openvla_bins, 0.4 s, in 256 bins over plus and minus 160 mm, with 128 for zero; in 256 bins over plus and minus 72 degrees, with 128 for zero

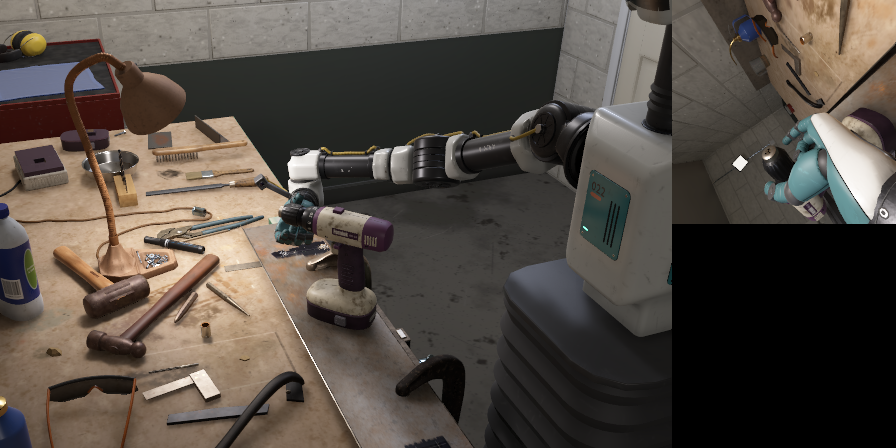R -83 -15 1458, 16 -20 -97, -33 91 -24, 39, tips 15 10 124, 15 84 125, 6 44 74, -10 40 66, -22 39 60. Camera 1800, 1 -88 -48

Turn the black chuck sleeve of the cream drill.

127 129 125 115 125 134 103 128 128 128 128 128 128 128 128 128 128 128 128 128 128 128
